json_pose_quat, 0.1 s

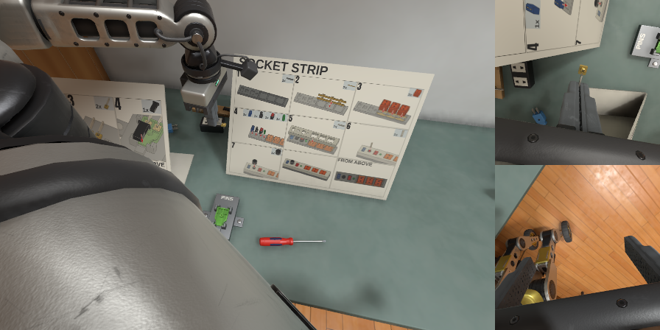R 270 -353 1141, 0 0 -100, 0 -100 0, 110. L 317 399 971, 6 6 -100, -87 -49 -8, 0. Base. Head 46 53. Camera 92 53 1330, 42 43 -80, 72 -70 0
{"right": {"position": [0.270, -0.353, 1.141], "rotation": [0.000, 1.000, 0.000, 0.000], "gripper": 0.110}, "left": {"position": [0.317, 0.399, 0.971], "rotation": [0.041, -0.862, 0.505, -0.012], "gripper": 0.000}, "base": [0.000, 0.000, 0.000], "head": [0.798, 0.920]}

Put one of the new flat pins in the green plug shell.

{"left": {"position": [0.297, 0.360, 0.950], "rotation": [0.044, -0.744, 0.667, -0.013]}}
